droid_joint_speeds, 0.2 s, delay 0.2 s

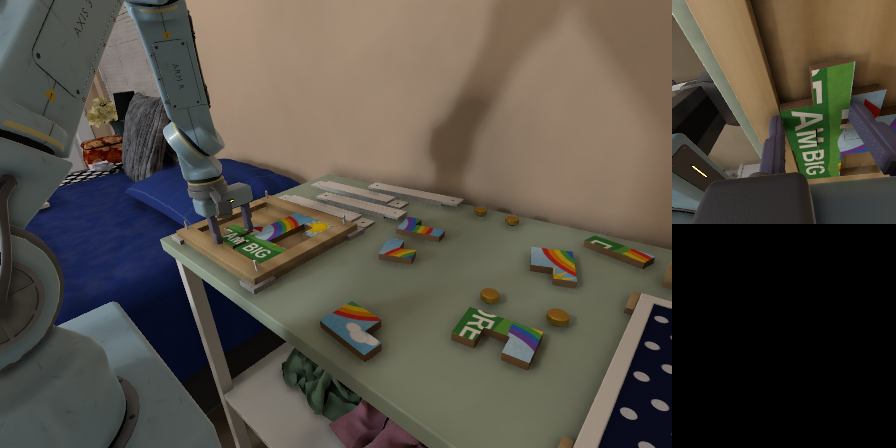R joints -24 36 18 123 -34 28 -33, 389 260 34, 0 0 -100, 100 0 0, 58. Torso joints 471. Base. Camera 119 -381 341, 60 67 -42, 71 -70 -10

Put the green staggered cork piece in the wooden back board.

[0.00, 0.00, 0.00, 0.00, 0.00, 0.00, 0.00, 0.22, 0.000, 0.000, 0.000, 0.00]
